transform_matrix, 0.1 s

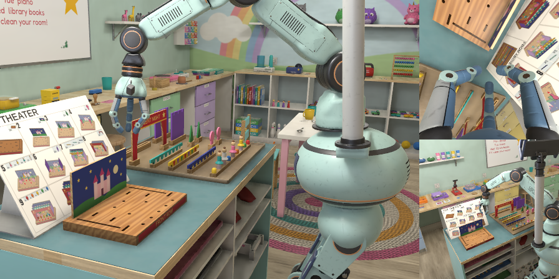R 542 296 188, 2 14 -99, 100 0 2, 31, tips 0 -24 147, 20 12 147, -20 12 147. Base. Camera -120 1361 476, 35 -90 -25, -93 -36 2
matrix: -0.005 1.000 0.020 0.542 0.990 0.002 0.140 0.296 0.140 0.021 -0.990 0.188; gripper: 0.031; thumb: 0.000 -0.024 0.147; index: 0.020 0.012 0.147; middle: -0.020 0.012 0.147
base: 0.000 0.000 0.000

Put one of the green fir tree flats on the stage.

matrix: -0.004 1.000 0.015 0.544 0.991 0.002 0.134 0.241 0.134 0.015 -0.991 0.183; gripper: 0.032
